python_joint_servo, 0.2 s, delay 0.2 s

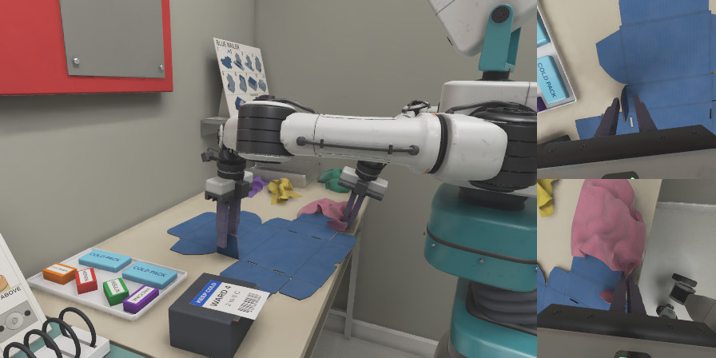R joints 86 50 -105 133 -120 81 -14, 380 -190 23, 27 -6 -96, -94 -21 -26, 5. L joints 92 24 -102 72 -88 77 -131, 574 146 48, 7 0 -100, 1 -100 0, 32. Torso joints 379. Base. Camera 74 784 429, 50 -83 -27, -85 -52 3
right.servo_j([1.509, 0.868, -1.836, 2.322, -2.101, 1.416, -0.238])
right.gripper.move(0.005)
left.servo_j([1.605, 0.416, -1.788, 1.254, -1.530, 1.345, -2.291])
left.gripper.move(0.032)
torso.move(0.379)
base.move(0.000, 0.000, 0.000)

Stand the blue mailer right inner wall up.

right.servo_j([1.509, 0.868, -1.836, 2.323, -2.104, 1.416, -0.239])
right.gripper.move(0.000)
left.servo_j([1.567, 0.409, -1.800, 1.241, -1.554, 1.307, -2.290])
